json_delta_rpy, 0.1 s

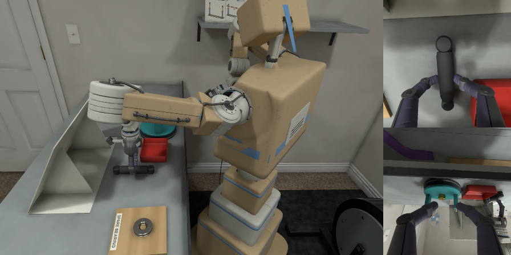R 331 33 122, 55 53 -65, -69 72 0, 35, tips 0 -26 146, 0 26 147. L 314 390 26, -1 2 -100, 69 -72 -2, 25, tips 0 19 145, 0 -23 146. Base. Camera -271 779 653, 53 -66 -54, -76 -65 4

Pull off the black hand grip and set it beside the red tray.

{"left": {"position": {"x": 0.3, "y": -0.2, "z": -0.2}, "rotation": {"roll": -0.1, "pitch": 0.1, "yaw": 0.1}, "grip": 0.08}}
